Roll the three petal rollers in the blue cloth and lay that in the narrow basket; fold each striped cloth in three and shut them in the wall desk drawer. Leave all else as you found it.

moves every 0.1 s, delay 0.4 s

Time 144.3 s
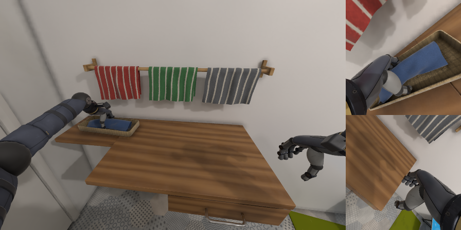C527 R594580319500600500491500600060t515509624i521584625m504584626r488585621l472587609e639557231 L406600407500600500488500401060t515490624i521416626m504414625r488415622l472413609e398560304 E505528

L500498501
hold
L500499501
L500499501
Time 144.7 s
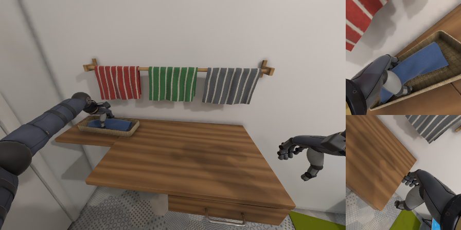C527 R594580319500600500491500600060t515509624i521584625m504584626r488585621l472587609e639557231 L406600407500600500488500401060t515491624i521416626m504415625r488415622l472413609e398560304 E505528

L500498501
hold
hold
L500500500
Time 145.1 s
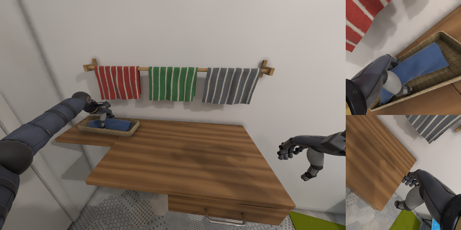C527 R594580319500600500491500600060t515509624i521584625m504584626r488585621l472587609e639557231 L406599408500600500488500401060t515491624i521416626m504415625r488415622l472413609e398560305 E505528

hold
hold
L500495500501500499500
L500491499503500499500
L500486499505500499500
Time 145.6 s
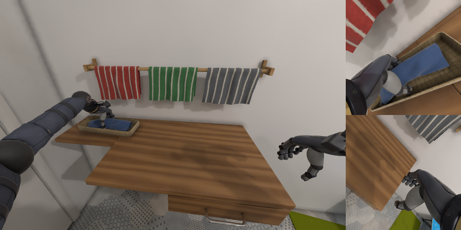C527 R594580319500600500491500600060t515509624i521584625m504584626r488585621l472587609e639557231 L406599408500600500488500401060t515491624i521416626m504415625r488415622l472413609e399560305 E505528

L499483498506500499500
L500482497507500499500
L501483495506500500500
L502485491504500500500
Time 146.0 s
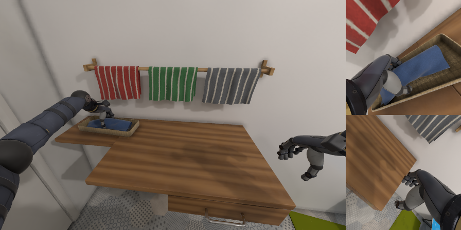C528 R594580319500600500491500600060t515509624i521584625m504584626r488585621l472587609e639557231 L406596408500600503488503401060t515491624i521416626m504415625r488415622l472413609e397559303 E505528

L503488488503500499500e485496486
L504491485502500499500e484497484
L504493483501500500500e486498487
L504494483e488498488
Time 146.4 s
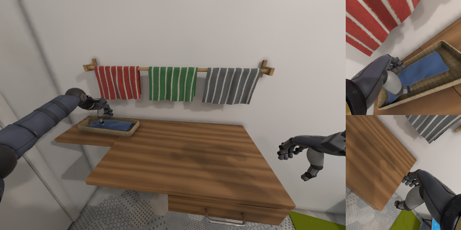C527 R594580319500600500491500600060t515509624i521584625m504584626r488585621l472587609e639557231 L407589407501599512488512401060t515491624i521416626m504415625r488415622l472413609e391558299 E505528

L504494483500500500500
L504494483501500499500
L504494483
L504494484
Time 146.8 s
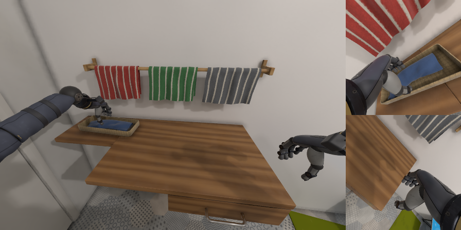C527 R594580319500600500491500600060t515509624i521584625m504584626r488585621l472587609e639557231 L408585401502599515488515402060t515491624i521416626m504415625r488415622l472413609e386557294 E505528

L505494484500500500500
L505494483
L504494483501500500500
L503494485
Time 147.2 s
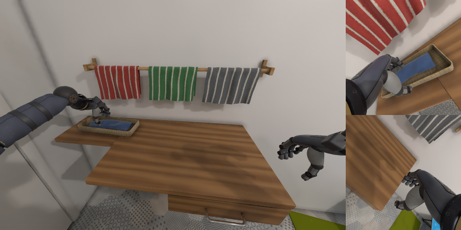C527 R594580319500600500491500600060t515509624i521584625m504584626r488585621l472587609e639557231 L410583394502599516489516402060t515491624i521416626m504415625r488415622l472413609e381557288 E505528

L504495487
L503496490
L502498492
hold
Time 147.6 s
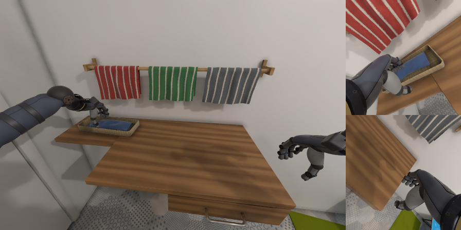C527 R594580319500600500491500600060t515509624i521584625m504584626r488585621l472587609e639557231 L412580386502598518489518402060t515491624i521416626m504415625r488415622l472413609e376557282 E505528

L500500499
L500500500
hold
E501500
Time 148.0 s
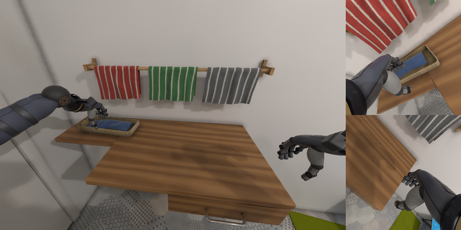C527 R594580319500600500491500600060t515509624i521584625m504584626r488585621l472587609e639557231 L413578382502598518489518402060t515491624i521416626m504415625r488415622l472413609e375556280 E505528

E514503
E539510
E571518
E602525
E628531
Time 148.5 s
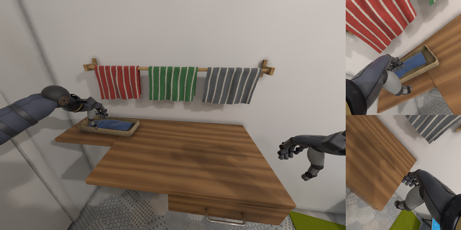C528 R594580318500600500491500600060t515509624i521584625m504584626r488585621l472587609e639557231 L414578382502598517488517402060t515491624i521416626m504415625r488415622l472413609e375556281 E505528

E647536
E656539
E656539
E645536
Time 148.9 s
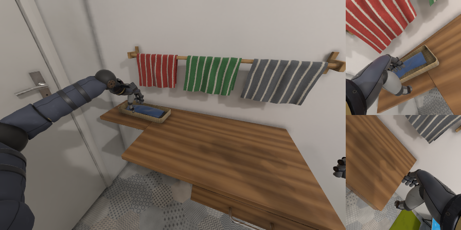C532 R618578286500600500522500598060t515509624i521584625m504584626r488585621l472587609e634555189 L465577402507598516459517410060t515491624i521416626m504415625r488415622l472413609e397555317 E523532

E625531
E597524
E564516
hold
